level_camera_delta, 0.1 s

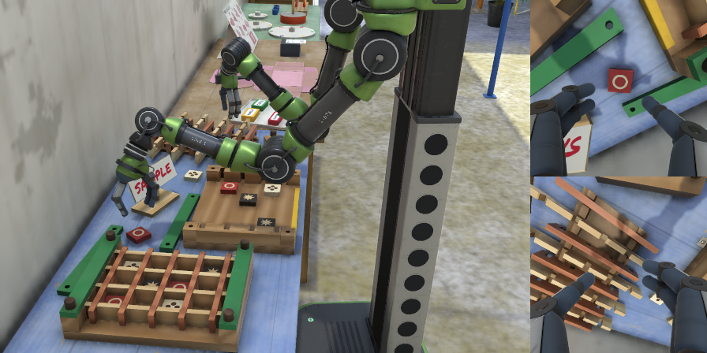R -120 745 1893, 0 100 0, 42 0 -91, 61, tips 0 -40 146, 12 38 147, -12 38 147. L -341 810 1351, 1 100 0, -72 1 -69, 60, tips 0 39 146, 12 -38 147, -12 -38 147. Base. Camera 914, 0 47 88, 100 -1 0

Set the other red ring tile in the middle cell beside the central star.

R500500500500500500501t500500500i500501500m500501500 L496546500500499501501t500500500i500500500m500500500 B500500500
